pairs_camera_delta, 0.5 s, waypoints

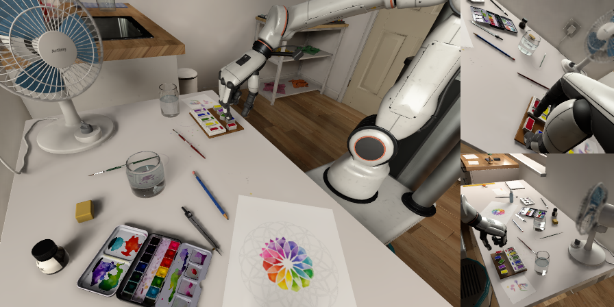R 23 -134 754, -7 78 63, -88 25 -40, 20, tips 21 37 177, 22 95 178, 9 62 106, -14 57 94, -30 55 85. Base. Camera 436, 7 -77 -63

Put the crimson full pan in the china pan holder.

position x=-11 y=+19 z=+19 rotation rx=-0.1 ry=+0.0 rz=-0.1 grip=+1 thumb thumb_x=+0 thumb_y=+0 thumb_z=+0 index index_x=+0 index_y=+0 index_z=+0 middle middle_x=+0 middle_y=+0 middle_z=+1 ring ring_x=+0 ring_y=+0 ring_z=+1 little little_x=+0 little_y=+0 little_z=+1 | base forward=+0 left=+0 turn_left=+0.0
